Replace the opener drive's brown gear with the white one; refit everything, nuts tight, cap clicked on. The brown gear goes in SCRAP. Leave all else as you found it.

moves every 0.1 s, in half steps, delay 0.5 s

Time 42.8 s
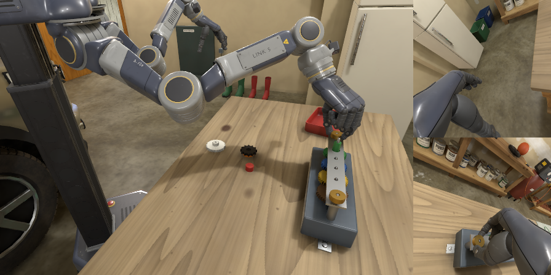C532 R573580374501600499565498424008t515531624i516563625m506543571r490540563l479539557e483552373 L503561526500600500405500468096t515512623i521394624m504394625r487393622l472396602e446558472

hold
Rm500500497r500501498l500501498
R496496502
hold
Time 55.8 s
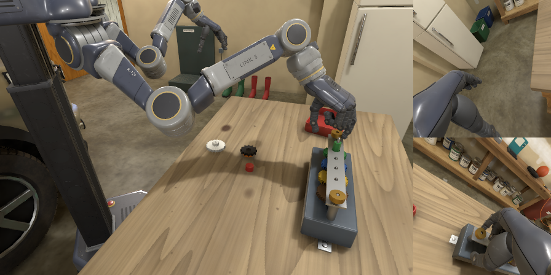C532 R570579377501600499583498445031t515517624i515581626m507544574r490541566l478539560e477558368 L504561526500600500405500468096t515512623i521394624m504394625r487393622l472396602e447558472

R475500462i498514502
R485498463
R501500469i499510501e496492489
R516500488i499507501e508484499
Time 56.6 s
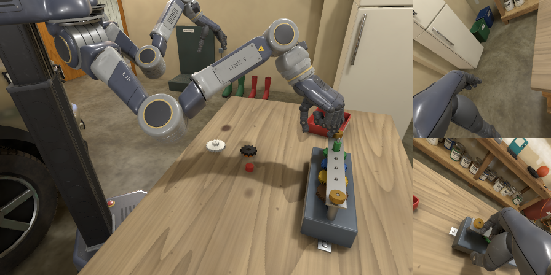C532 R564579375502600499584498446027t515517624i515574625m507544574r490541566l478539560e473561365 L503561527500600500405500468096t515512623i521394624m504394625r487393622l472396602e446558472

R496496541i503490500
R479496519i502489500
R468496491i501497500
R468498472i500501500
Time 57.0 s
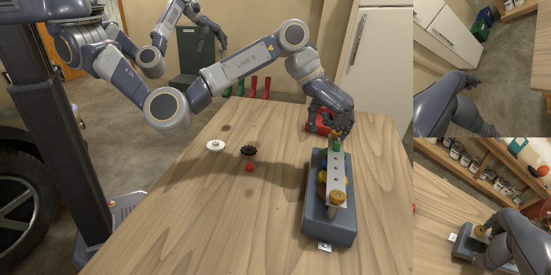C532 R569579377501600499584499445032t515517624i513583625m507544574r490541566l478539560e476558367 L503561526500600500405500469096t515512623i521394624m504394625r487393622l472396602e446558472

R473500461i499503500
R483500456i498506500
R499502465i497509501
R516502485i498509501
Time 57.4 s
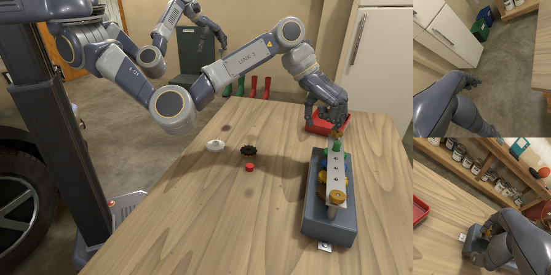C532 R568579383501600499584498446027t515517624i516574625m507544574r490541566l478539560e478558370 L503561527500600500405500468096t515512623i521394624m504394625r487393622l472396602e446558472

R526498510i500502500e521480510
R526496531i501499500
R521496542i501497500
R513496549i502494500
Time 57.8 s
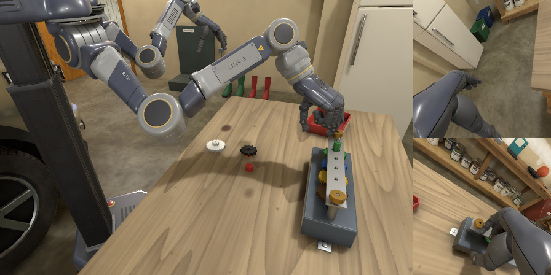C532 R563579376502600499584498446027t515517624i516574625m507544574r490541566l478539560e473561365 L503561527500600500405500468096t515512623i521394624m504394625r487393622l472396602e446558472

R494498537i502490500
R477496514i501493499
R468498491i500499500
R468498472
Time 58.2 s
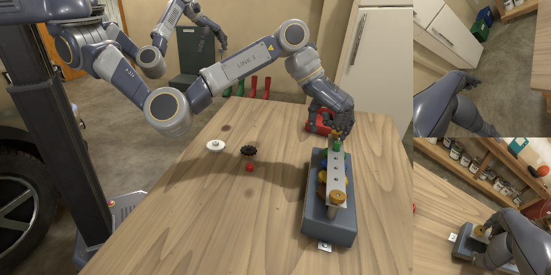C532 R569579377501600499584499445032t515517624i513583625m507544574r490541566l478539560e476558367 L503561526500600500405500469096t515512623i521394624m504394625r487393622l472396602e447558472

R475500462i499503500
R484500457i498507500
R502502467i498509501
R516500488
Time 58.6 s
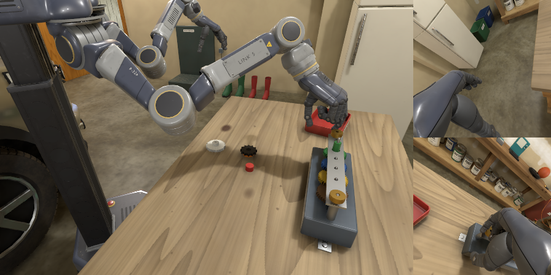C532 R568579383501600499584498446027t515517624i516574625m507544574r490541566l478539560e478558369 L503561527500600500405500468096t515512623i521394624m504394625r487393622l472396602e447558472

R525496511i500500501
R527494524t500504500i501495500e524478515
R522494514t500505500i501494499
R518494500t500509499i502487498m500500497r500500497l501500498
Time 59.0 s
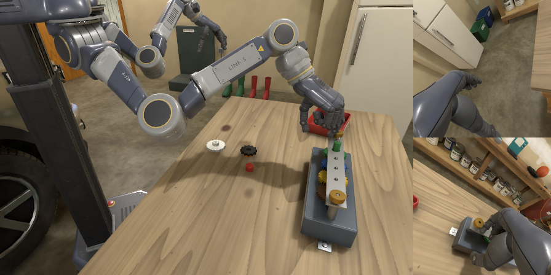C532 R563579375502600499584498446028t515517624i515575625m507544574r490541566l478539560e473561365 L503561526500600500405500468096t515512623i521394624m504394625r487393622l472396602e446558472

R518494492t500512498i502483497l501500497
R515494492t501512497i502485497m500500497r500500497
R507496495t501512498i502487498m500500497r500500497l501500497
Rm500500497r500500497
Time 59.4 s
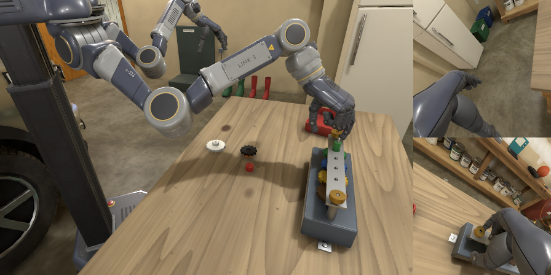C532 R569579376501600499584499446029t515519624i514581626m507544574r490541566l478539560e476558367 L503561526500600500405500468096t515512623i521394624m504394625r487393622l472396602e447558472

Rt500506499i500494499m500500497l501500498
Rt500509498i500492498m500500497r500500497l500500498
Rt501510497i501491497m500500497l500500498
Rt500512497i501489497m500500497r500501497l500501498
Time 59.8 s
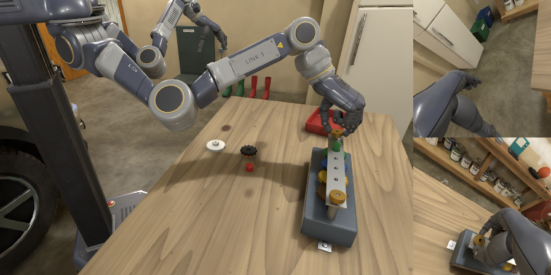C532 R573579375501600499584499446010t516530622i516566623m507544571r490540563l479539557e479555368 L503561527500600500405500468096t515512623i521394624m504394625r487393622l472396602e447558472

Rm500500497
Ri501490498l500501499
Rt500508498i501493499m500501498r499501499l500501499
Rt500509498i502492498
